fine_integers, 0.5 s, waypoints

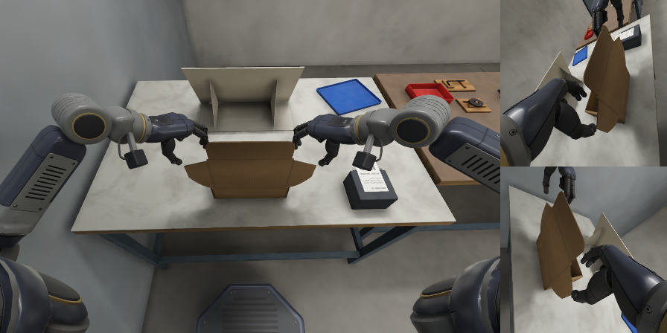R 447 -151 1031, 11 12 -99, 64 75 16, 60, tips 14 9 125, 23 85 125, 6 85 125, -10 40 66, -21 39 60. L 450 149 1031, 11 -12 -99, -62 77 -16, 61, tips 16 -9 124, 24 -84 125, 6 -84 125, -10 -40 66, -21 -39 59. Base. Head 0 55. Camera 104 0 1461, 57 0 -82, 0 -100 0
44661,-15082,103066,10585,28847,2372,6031,1444,949,12466,2339,8497,12492,644,8464,12509,-1013,4041,6611,-2120,3924,5950,44993,14902,103122,-10241,28956,-2303,6073,1552,-871,12381,2357,-8440,12536,604,-8449,12478,-982,-4022,6592,-2108,-3860,5943,0,0,0,-13,9601

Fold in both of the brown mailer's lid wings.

44234,-13917,102798,10606,28842,2560,6027,1443,988,12458,2341,8493,12495,646,8468,12505,-1017,4044,6629,-2153,3922,5879,44100,14134,102787,-10526,28838,-2558,6070,1556,-880,12383,2376,-8461,12483,603,-8467,12481,-984,-4025,6597,-2109,-3876,5866,14,-8,-1,-25,9593
